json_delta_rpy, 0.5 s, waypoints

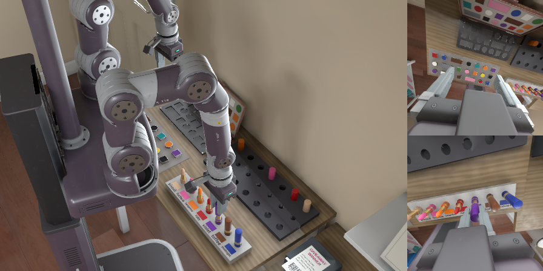R 292 -199 105, -1 0 -100, 27 -96 0, 20. L 294 275 254, 1 0 -100, 35 -94 0, 94. Base. Camera -28 -1000 1260, 23 67 -71, 94 -33 -1

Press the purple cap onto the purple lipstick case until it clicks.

{"right": {"position": {"x": -0.6, "y": 0.3, "z": -5.0}, "grip": 0.00}, "left": {"position": {"x": -0.1, "y": 0.1, "z": 0.0}}, "base": {"forward": 0.1, "left": 0.0, "turn_left": 0.0}}
